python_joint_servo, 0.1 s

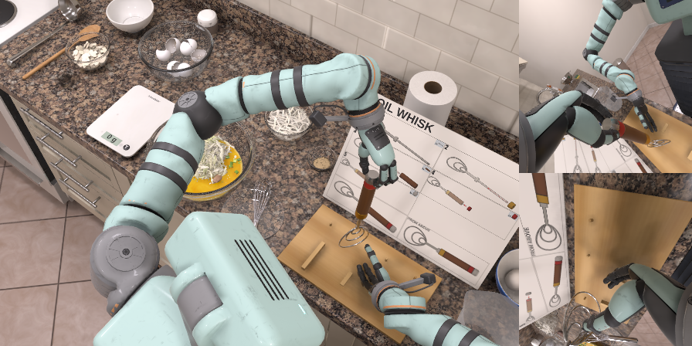R joints 61 50 -89 116 28 -37 -111, 435 -18 84, 58 81 -6, -5 -3 -100, 66, tips 12 0 105, 18 78 105, 4 79 105. L joints 87 40 -55 81 145 -99 -14, 462 24 334, 1 2 -100, 25 97 3, 19, tips 13 -24 105, 17 -55 105, 3 -54 105. Torso joints 371. Base. Camera -136 -192 1197, 45 37 -81, 61 -79 -2
right.servo_j([1.062, 0.871, -1.550, 2.018, 0.492, -0.643, -1.939])
right.gripper.move(0.066)
right.move_thumb(0.012, 0.000, 0.105)
right.move_index(0.018, 0.078, 0.105)
right.move_middle(0.004, 0.079, 0.105)
left.servo_j([1.525, 0.707, -0.958, 1.405, 2.538, -1.726, -0.240])
left.gripper.move(0.019)
left.move_thumb(0.013, -0.024, 0.105)
left.move_index(0.017, -0.055, 0.105)
left.move_middle(0.003, -0.054, 0.105)
torso.move(0.371)
base.move(0.000, 0.000, 0.000)

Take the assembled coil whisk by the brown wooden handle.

right.servo_j([1.053, 0.895, -1.550, 2.039, 0.481, -0.637, -1.940])
left.servo_j([1.510, 0.748, -0.947, 1.375, 2.579, -1.778, -0.279])
left.gripper.move(0.004)
left.move_thumb(0.014, -0.037, 0.100)
left.move_index(0.017, -0.046, 0.103)
left.move_middle(0.003, -0.050, 0.104)
